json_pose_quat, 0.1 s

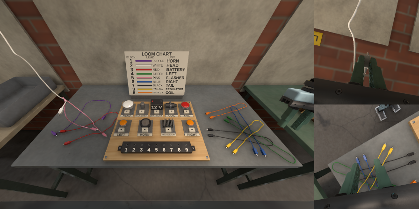R 395 -467 233, -28 8 -96, 30 96 0, 30. L 580 497 711, 92 1 -40, -2 100 -1, 11. Base. Head 0 45. Camera 183 -1 544, 71 0 -70, 0 -100 0
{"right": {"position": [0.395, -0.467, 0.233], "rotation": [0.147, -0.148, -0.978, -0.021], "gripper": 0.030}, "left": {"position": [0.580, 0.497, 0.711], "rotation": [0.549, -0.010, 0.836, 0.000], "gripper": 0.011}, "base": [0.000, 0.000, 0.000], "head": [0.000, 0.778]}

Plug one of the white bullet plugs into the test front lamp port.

{"right": {"position": [0.395, -0.466, 0.233]}, "left": {"position": [0.577, 0.499, 0.694], "rotation": [0.527, -0.010, 0.850, 0.000], "gripper": 0.000}}
